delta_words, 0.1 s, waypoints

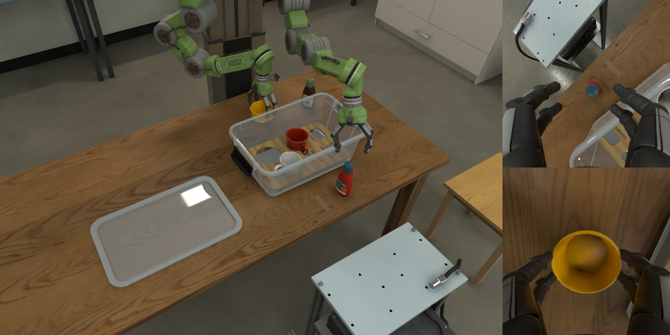R 44 1111 1424, 0 100 0, 64 0 -77, 94, tips 19 -56 147, 18 54 147, -18 54 147, -18 -54 147. L 340 954 1008, 11 94 -33, -94 21 26, 78, tips 18 47 146, 18 -47 147, -18 -47 147, -18 47 147. Base. Camera 1939, 0 72 69, 100 0 0

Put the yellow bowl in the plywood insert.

R right 10 up 5 near 5 tipnear 2 cw 3 tipright 7 close 14t500512500i500481501m500483500r500518500 L right 0 tipnear 2 ccw 5 tipleft 1 close 3t500500500i500501500m500501500r500500500 B500500500
